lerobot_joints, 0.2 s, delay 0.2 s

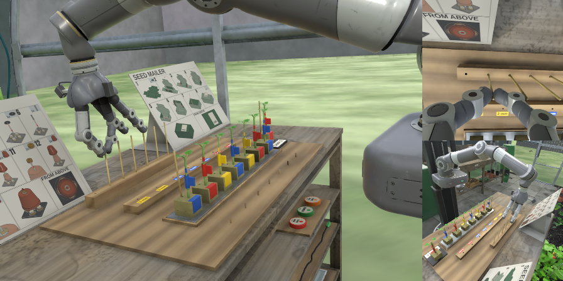R joints -29 63 -42 49 5 94 50, 773 135 139, -2 -7 -100, 18 -98 7, 0, tips 0 -13 176, 30 114 166, 0 11 178, -30 118 163. Torso joints 813. Camera -17 679 381, 62 -74 -26, -78 -62 -8
{"j1.pos": -28.6, "j2.pos": 63.1, "j3.pos": -41.5, "j4.pos": 49.5, "j5.pos": 4.6, "j6.pos": 94.2, "j7.pos": 49.7, "grip.pos": 0, "thumb_x.pos": 0.0, "thumb_y.pos": -12.8, "thumb_z.pos": 175.7, "index_x.pos": 30.3, "index_y.pos": 114.3, "index_z.pos": 165.7, "middle_x.pos": 0.0, "middle_y.pos": 10.5, "middle_z.pos": 177.9, "ring_x.pos": -30.3, "ring_y.pos": 117.8, "ring_z.pos": 163.0, "t1.pos": 813.5}

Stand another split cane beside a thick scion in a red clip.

{"j1.pos": -28.4, "j2.pos": 62.7, "j3.pos": -41.6, "j4.pos": 48.8, "j5.pos": 3.9, "j6.pos": 95.4, "j7.pos": 49.4, "grip.pos": 0, "thumb_x.pos": 0.0, "thumb_y.pos": -9.6, "thumb_z.pos": 174.3, "index_x.pos": 30.3, "index_y.pos": 110.5, "index_z.pos": 168.3, "middle_x.pos": 0.0, "middle_y.pos": 4.9, "middle_z.pos": 175.6, "ring_x.pos": -30.3, "ring_y.pos": 111.1, "ring_z.pos": 167.9, "t1.pos": 813.5}
